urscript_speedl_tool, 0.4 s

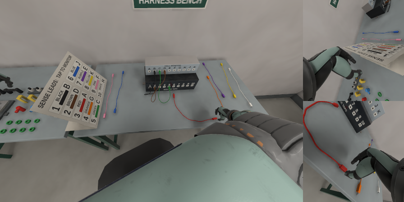R 427 580 271, 17 99 1, -8 0 100, 15, tips 13 20 105, 13 59 105, 6 36 62. L -510 274 227, -24 97 8, -31 0 -95, 15, tips 13 -20 104, 13 -59 105, 5 -36 62. Base. Head -26 55. Camera 627, 1 83 55, 100 -1 0

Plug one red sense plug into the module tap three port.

speedl(in_tool([0.006, 0.001, 0.012, -0.01, 0.00, -0.04]), a=5) # right
rq_move(208) # right
set_thumb([0.000, 0.000, 0.000]) # right
set_index([0.000, 0.000, 0.000]) # right
set_middle([0.000, 0.000, 0.000]) # right
speedl(in_tool([0.000, 0.000, 0.000, 0.00, 0.00, 0.00]), a=5) # left
rq_move(207) # left
set_thumb([0.000, 0.000, 0.000]) # left
set_index([0.000, 0.000, 0.000]) # left
set_middle([0.000, 0.000, 0.000]) # left
set_base([0.000, 0.000, 0.000])
set_head([0.00, 0.00])
